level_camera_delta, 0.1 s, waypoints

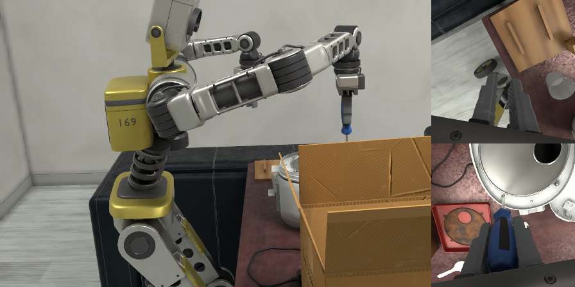R 308 498 1554, 0 100 -3, 11 3 99, 24. L 83 574 2014, -1 100 0, 72 0 -70, 15. Base. Camera 817, -2 33 94, 100 7 0

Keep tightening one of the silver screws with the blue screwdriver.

R501507500500558500476 L501500500500500500500 B500500500
